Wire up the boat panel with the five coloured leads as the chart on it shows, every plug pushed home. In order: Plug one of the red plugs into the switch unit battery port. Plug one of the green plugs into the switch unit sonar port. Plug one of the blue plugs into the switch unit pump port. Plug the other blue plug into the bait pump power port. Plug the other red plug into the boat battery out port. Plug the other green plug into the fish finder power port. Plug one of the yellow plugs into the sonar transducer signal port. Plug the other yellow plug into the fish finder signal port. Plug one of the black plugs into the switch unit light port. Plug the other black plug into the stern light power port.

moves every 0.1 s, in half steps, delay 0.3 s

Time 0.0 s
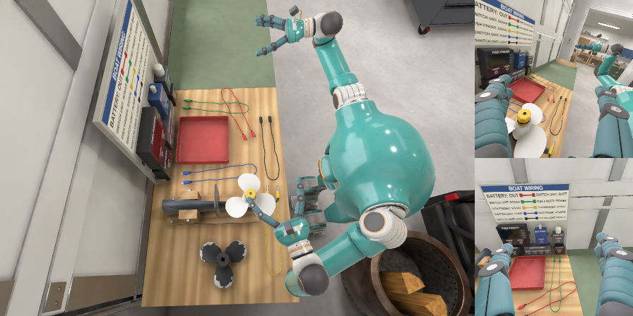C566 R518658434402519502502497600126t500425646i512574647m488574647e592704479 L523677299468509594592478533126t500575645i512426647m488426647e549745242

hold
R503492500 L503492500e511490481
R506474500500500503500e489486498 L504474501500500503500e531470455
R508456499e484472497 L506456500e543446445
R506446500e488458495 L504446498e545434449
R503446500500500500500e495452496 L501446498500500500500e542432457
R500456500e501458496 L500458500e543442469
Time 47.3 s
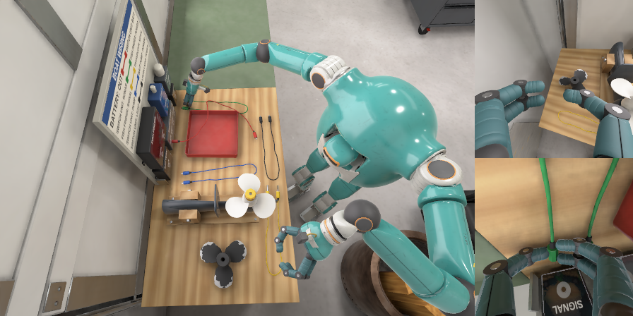C566 R433765447462592491492487401009t500485629i512511629m488512630e529710469 L523679258430564467478525594025t500522629i512479630m488479630e621666233

R500460500
R500470500
R500484500
hold
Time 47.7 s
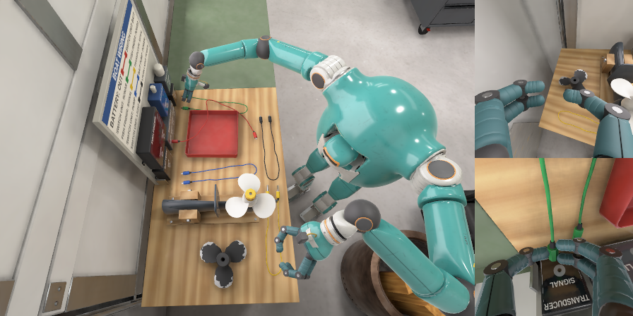C566 R433757447462592491492486401009t500485630i512511630m488512631e528706471 L523679258430564467478525594025t500522629i512479630m488479630e621666233

hold
hold
R502478494500498500500
R506456481
R518452446500496500500
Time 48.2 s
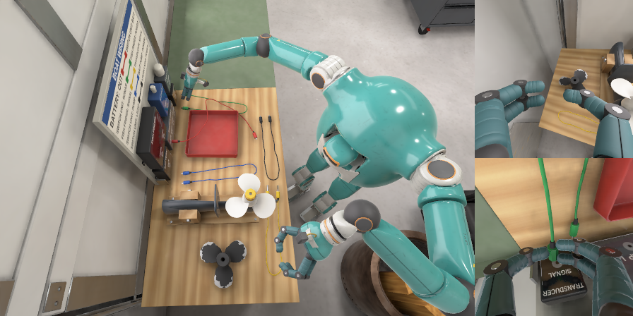C566 R433754447462592491492486401009t500485630i512511630m488512631e528704471 L523679258430564467478525594025t500522629i512479630m488479630e621666233

R531464413500494500500
R537482394500492500500
R536498388500492497500
R533508383500494497500
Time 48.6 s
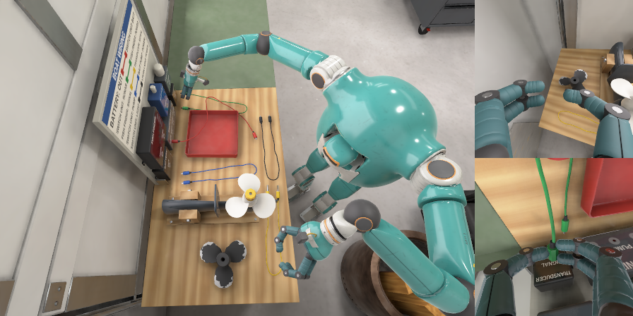C566 R435747442462592490493486401009t500485630i512511630m488512631e528701472 L523679258430564467478525594025t500522629i512479630m488479630e621666233

R526514382498494499500i500489494
R506524389498492499500m500484490
R485530405500492500500
R467530440
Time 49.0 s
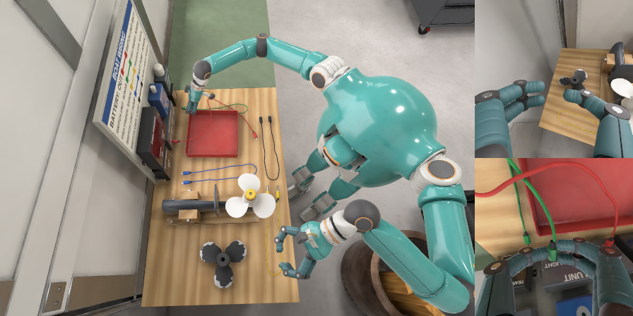C566 R443745417463592488498487401009t500485630i512511630m488512631e524703468 L523679258431564467478525594025t500522629i512479630m488479630e621666233

R460524473
R474514493
hold
R500502500
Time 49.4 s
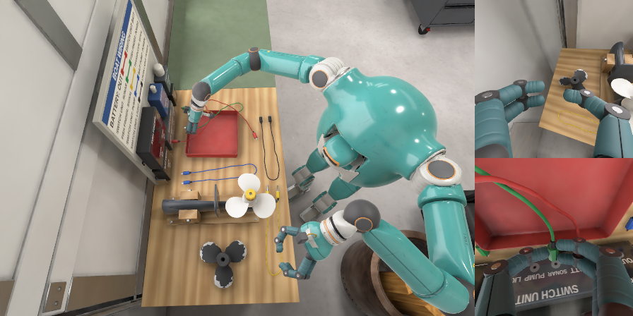C566 R440751398464592487503487401009t500485630i512511630m488512631e516709455 L523679257431564467478525594025t500522629i512479630m488479630e621666233

R500500500
hold
hold
R489500501
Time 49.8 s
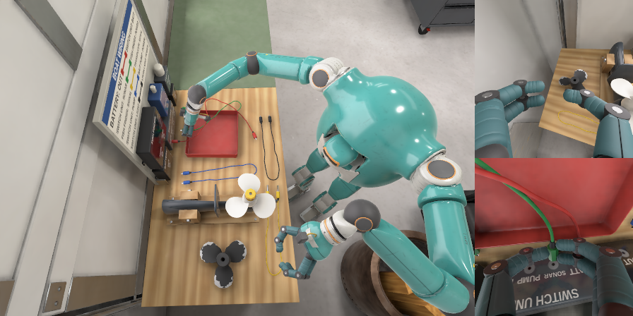C566 R437753397464592487503487401009t500485630i512511630m488512631e515710453 L523679258430564467478525594025t500522629i512479630m488479630e621666233

R476500500498498499500
R470502498500498497500
R470502498
R476504497
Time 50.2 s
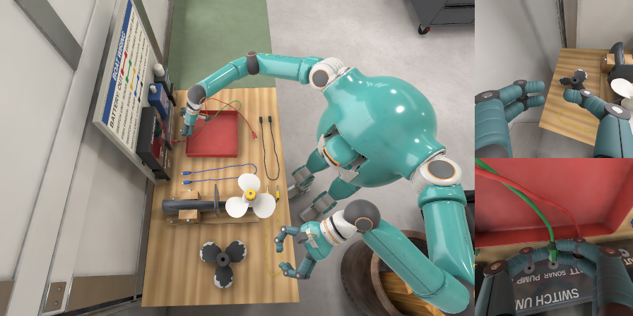C566 R436753397464592487503487401009t500485630i512511630m488512631e514710452 L523679258430564467478525594025t500522629i512479630m488479630e621666233

R482508500
R486510501
R490510499
R496508499
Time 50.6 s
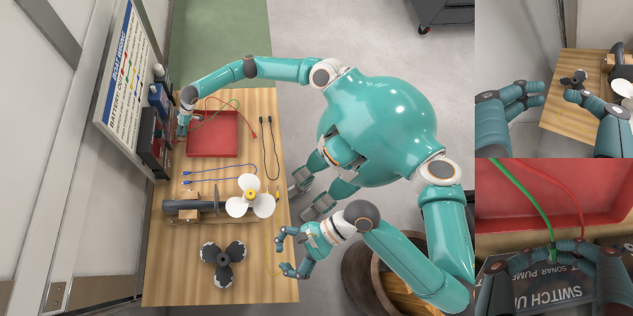C566 R430753396465593486503487401009t500485630i512511630m488512631e511710447 L523679257430564467478525594025t500522629i512479630m488479630e621666233

R497504500
R489502501
R477500499
R473498498
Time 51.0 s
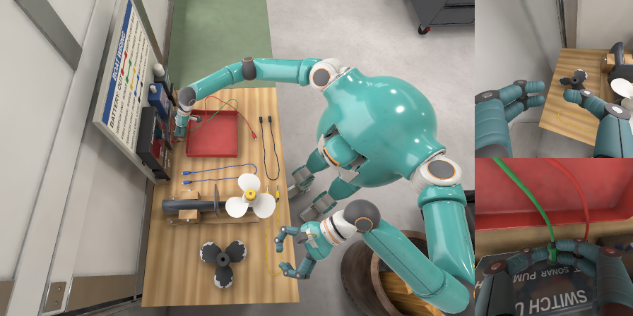C566 R428755396465593486503487401009t500485630i512511630m488512631e511711445 L523679258430564467478525594025t500522629i512479630m488479630e621666233

R470498498t500519486i500487493m500482488
R474498499t500521484i500486492m500481487
R479496500t500522483i500483489m500480488
R487496499
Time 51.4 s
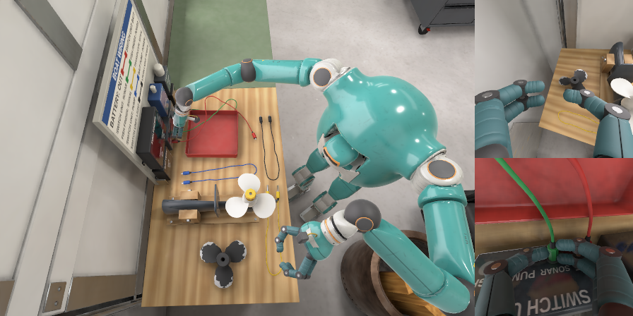C566 R425756397466593487503487401009t500485630i512511630m488512631e509710442 L524679258430564467478525594025t500522629i512479630m488479630e621666233

R493496499m500480487
R493496499
R493496499
hold
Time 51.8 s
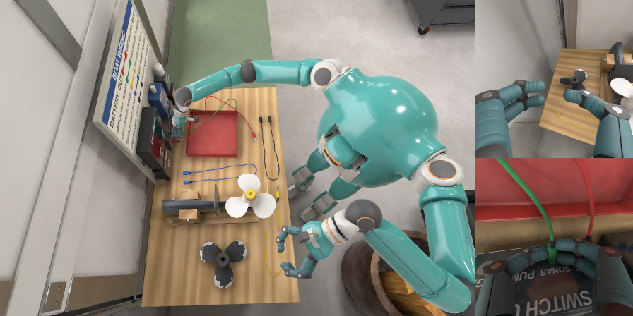C566 R425756397465593487503487401009t500485630i512511630m488511631e509710442 L524679258430564467478525594025t500522629i512479630m488479630e621666233

hold
Rt500512492i500491495m500489494
Rt500499500i500499500m500499500
Rt500498500i500501500m500501500
R493496499t500497500i500503500m500503500
Rt500497500i500503500m500505500
Rt500493500i500508500m500511500
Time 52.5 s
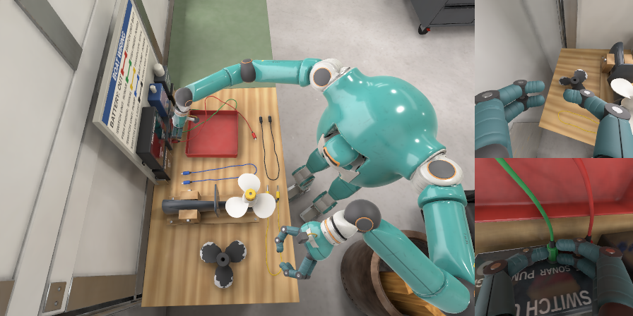C566 R425756396465593487503487401010t500484630i512511630m488511631e509710442 L524679258430564467478525594025t500522629i512479630m488479630e621666233

Rt500495500i500509500m500512501
Ri500506500m500512501
Rm500509501
Rt500501500m500507502
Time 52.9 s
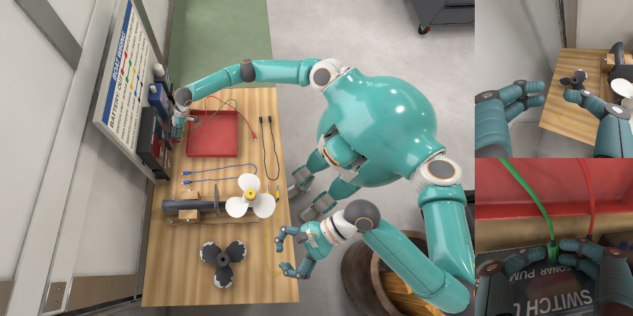C566 R425756397465593487503487401020t500479630i512517630m488515629e509710442 L523679258430564467478525594025t500522629i512479630m488479630e621666233

R507490498t500501500
R527474497
R545462481500498500500m500499501
R556454454m500496500
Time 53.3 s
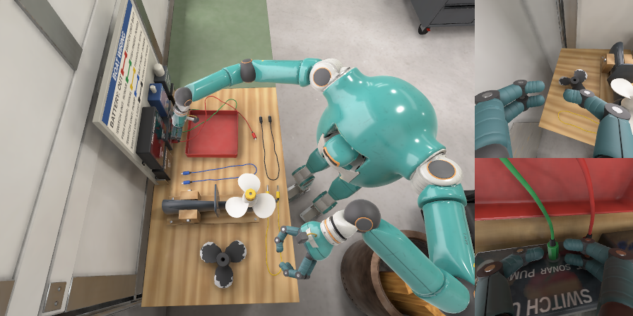C566 R425756397465593486503487401028t500477630i512521630m488523630e509710442 L524679258430564467478525594025t500522629i512479630m488479630e621666233

R551458423500496500500m500495499
R535468395500496500500
R521482381500496500500
R511492377500496500500
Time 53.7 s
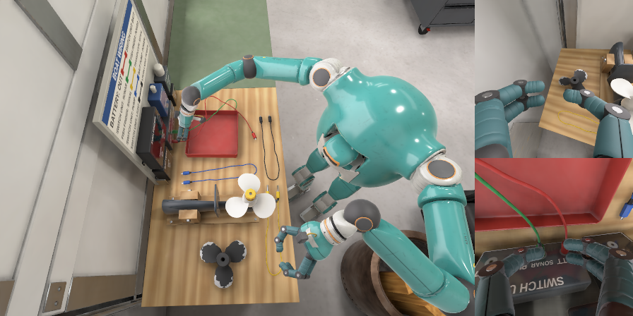C566 R434747389464592486505487401027t500478630i512521630m488524631e510709446 L524679258430564467478525594025t500522629i512479630m488479630e621666233

R506510383499496502500
R504534395499496502500
R503550423
R503554460
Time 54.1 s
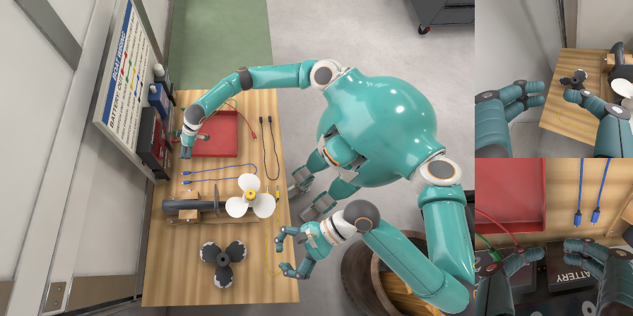C566 R439744364465592485508487401026t500478630i512521630m488521630e505710432 L523679257431564467478525594025t500522629i512479630m488479630e621666233

R501540487
R500520500
hold
hold
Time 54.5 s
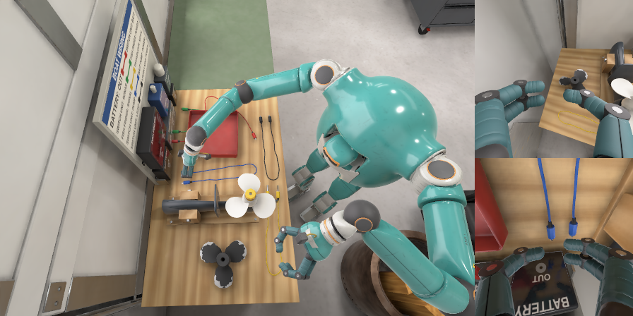C566 R439754350465592484509487401026t500478630i512521630m488521630e504714418 L523679257431564467478525594025t500522629i512479630m488479630e621666233

R500500500
R500508500500498500500
R498520499
R498532499500498500500
R497538500
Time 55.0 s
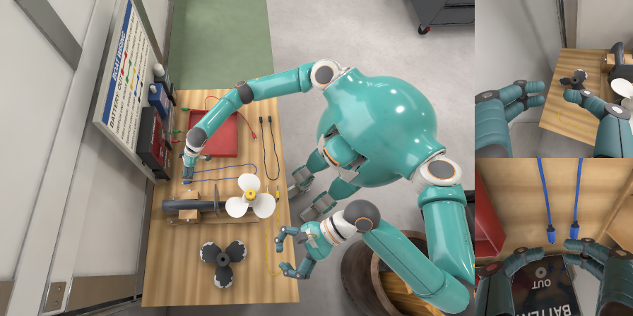C566 R439756350464592484509486401026t500478630i512521630m488521630e505715418 L523679257430564467478525594025t500522629i512479630m488479630e621666233

R499536502
R500530500
R500520500
R500510500
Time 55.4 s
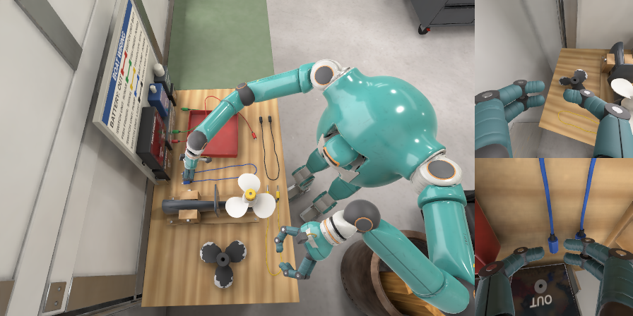C566 R439763350465592484511486401026t500478630i512521630m488521630e506718417 L523679257430564467478525594025t500522629i512479630m488479630e621666233

hold
Rt500499501
hold
hold
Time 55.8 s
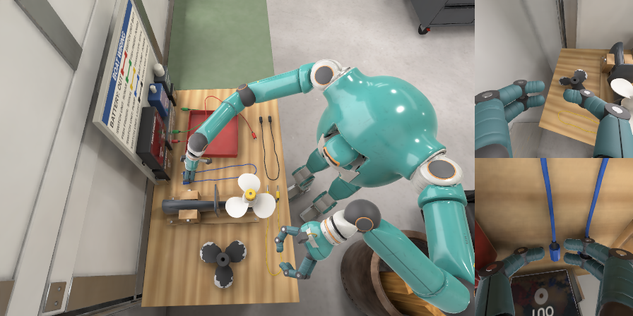C566 R439766350464592483511486402025t500479629i512521630m488521630e506719417 L524679258430564467478525594025t500522629i512479630m488479630e621666233

hold
Rt500498502
Rt500503501i500495500m500495500
hold
Rt500504501m500495500
Rt500503501i500495500m500495500
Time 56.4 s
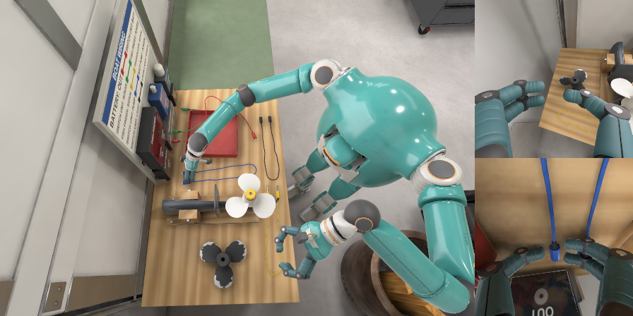C566 R439766350464592484511487401025t500479629i512521630m488521630e506719417 L524679258430564467478525594025t500522629i512479630m488479630e621666233

Rm500495501
Rt500502500i500496500m500495500
Rt500503501i500496501m500495500
Rt500504501i500496501m500500499
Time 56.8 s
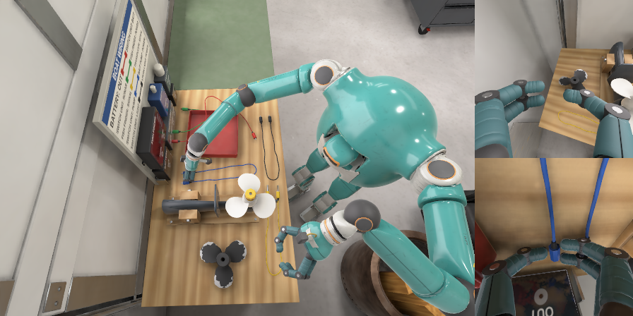C566 R439766350464592483511486402015t500483629i512516630m488515630e506719417 L524679258430564467478525594025t500522629i512479630m488479630e621666233

R502506501t500498501i500496501m500501500
R502506501500500500500t500507495i500494497m500492496
Rt500516488i500487492m500485491
Rt500522483i500483489m500481488
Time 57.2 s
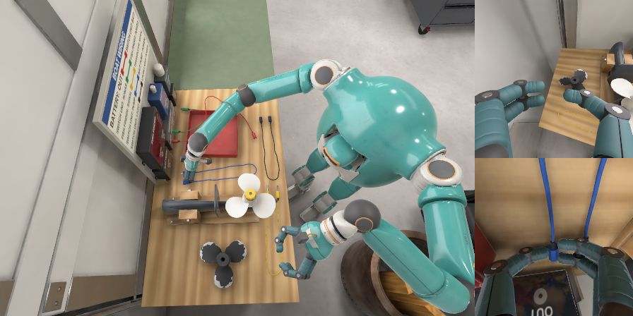C566 R439765349464592483511486402011t500485630i512513631m488513631e506719417 L524679258430564467478525594025t500522629i512479630m488479630e621666233

R500498503
R500482503t500522484i500484490m500479487
R499466502t500521485i500485491m500480488
R500456500t500518488i500487493m500482490
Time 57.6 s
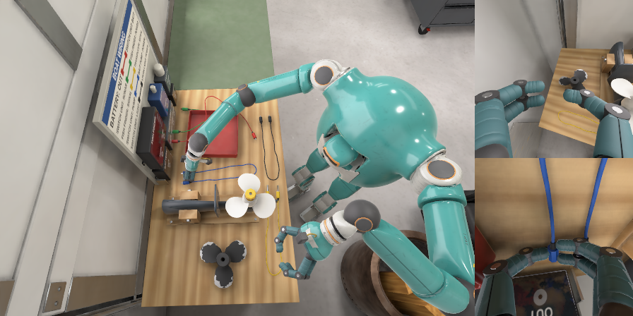C566 R439766349464592483511486402009t500485629i512511629m488512630e506719417 L523679257430564467478525594025t500522629i512479630m488479630e621666233

R500458500t500516489i500488494m500484491
R500464500i500488493
R500478500m500484490
R500490500
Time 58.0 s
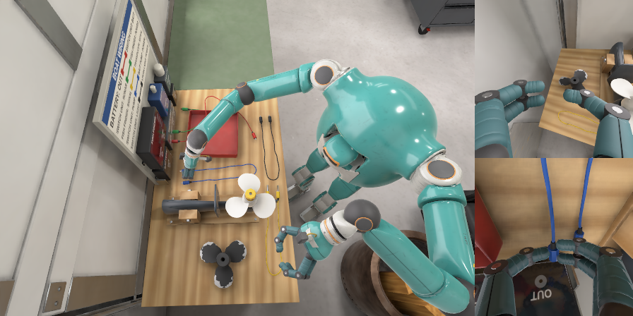C566 R439758350464592483511486402008t500486629i512511630m488512631e505717418 L523679258430564467478525594025t500522629i512479630m488479630e621666233

hold
hold
hold
R500480506
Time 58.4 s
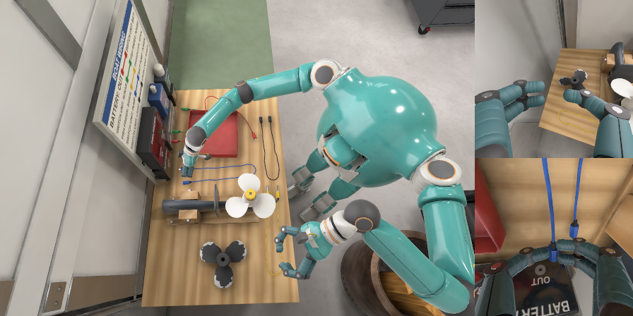C566 R439754350464592483511486402008t500486629i512511630m488512631e504715418 L523679257430564467478525594025t500522629i512479630m488479630e621666233

R503458518
R509454548
R516466580501502498500
R519480604501504498500t500517488i500487492m500483489
R521492611500504497500
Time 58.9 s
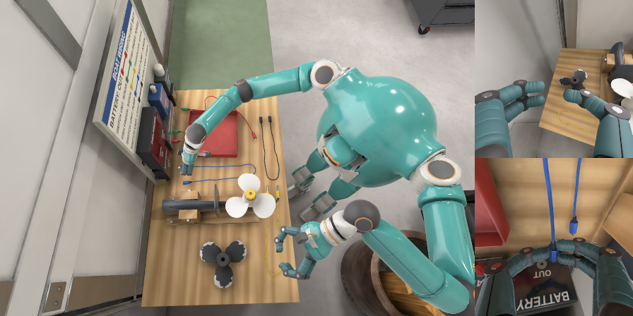C566 R439750351464592483511486402008t500486629i512511630m488512631e504713420 L523679257430564467478525594025t500522629i512479630m488479630e621666233

R521502613500504497500
R518506614t500516489i500488493m500484490
R512510614503502497500
R505514610503504497500
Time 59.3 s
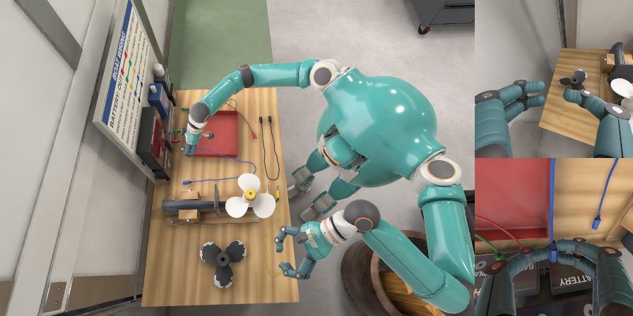C566 R443745372464592484508486401008t500486629i512511630m488512631e508711439 L523679258430564467479525594025t500522629i512479630m488479630e621666233

R487522600
R470528583501502498500
R458528551
R458522521500502500500
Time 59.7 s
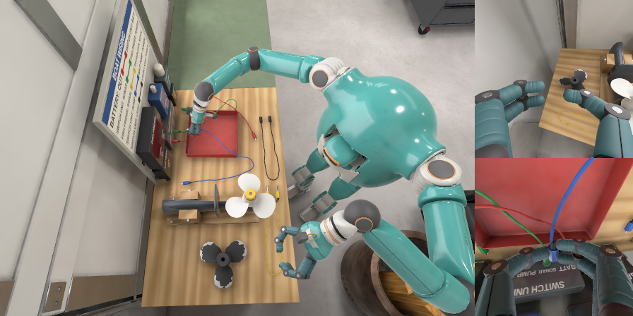C566 R446747397465593486506487401008t500486629i512511630m488512631e517707458 L523679258430564467479525594025t500522629i512479630m488479630e621666233

R475514505t500517488m500483489
Rt500516489
hold
hold
